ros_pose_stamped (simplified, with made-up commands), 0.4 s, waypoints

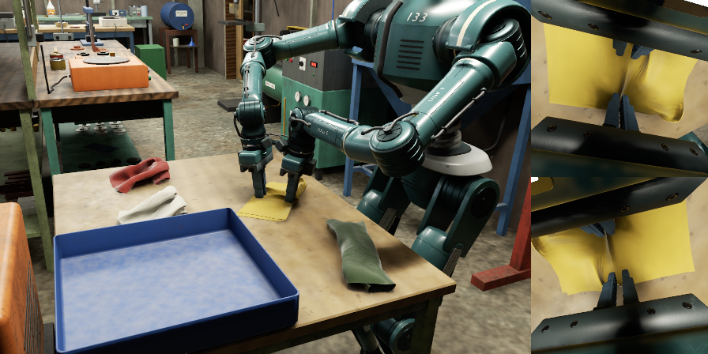R 421 -103 16, -10 9 -99, 70 71 0, 11. L 362 -49 15, 11 -10 -99, -72 -69 -1, 4. Base. Camera 873 958 518, -37 -85 -37, -92 40 2
right_pose: {position: {x: 0.4212, y: -0.1034, z: 0.0158}, orientation: {x: -0.380, y: -0.923, z: -0.025, w: 0.062}}
right_gripper: {position: 0.0110}
left_pose: {position: {x: 0.3615, y: -0.0490, z: 0.0154}, orientation: {x: 0.918, y: -0.390, z: 0.070, w: 0.027}}
left_gripper: {position: 0.0042}
base: {forward: 0.0000, left: 0.0000, turn_left: 0.000}

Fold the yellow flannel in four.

right_pose: {position: {x: 0.4211, y: -0.1045, z: 0.0320}, orientation: {x: -0.380, y: -0.923, z: -0.023, w: 0.064}}
right_gripper: {position: 0.0088}
left_pose: {position: {x: 0.3622, y: -0.0485, z: 0.0327}, orientation: {x: 0.920, y: -0.386, z: 0.070, w: 0.026}}
left_gripper: {position: 0.0052}
base: {forward: 0.0002, left: 0.0000, turn_left: 0.000}
